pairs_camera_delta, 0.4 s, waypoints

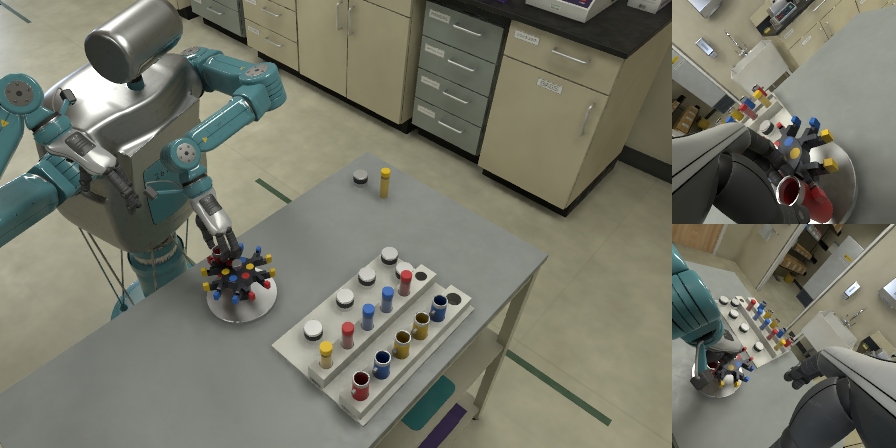R -423 -53 1039, 0 71 70, 90 30 -30, 96, tips 15 -12 123, 21 106 124, 4 106 125. L -258 57 1226, -2 72 69, -74 -48 48, 33, tips 15 -22 124, 21 -70 125, 4 -70 125. Base. Camera 1016, 1 -71 -70

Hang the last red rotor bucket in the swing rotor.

R: position x=+0 y=+0 z=+0 thumb thumb_x=+0 thumb_y=+0 thumb_z=+0 index index_x=+0 index_y=+0 index_z=+0 | L: position x=+0 y=-1 z=-1 grip=+8 thumb thumb_x=+0 thumb_y=+3 thumb_z=+0 index index_x=+0 index_y=-4 index_z=+0 middle middle_x=+0 middle_y=-4 middle_z=+0
